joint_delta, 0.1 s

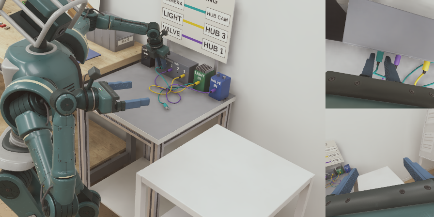R joints 36 44 31 141 -100 86 11, 376 -271 427, 86 50 -7, 50 -86 8, 110. L joints 30 90 -40 81 77 -65 46, 407 658 63, 23 25 -94, 77 -64 1, 24. Torso joints 401. Base. Camera 489 -1444 1100, -3 85 -52, 100 7 6

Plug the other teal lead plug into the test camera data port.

R500500501500500500500500 L503545504570524490510500
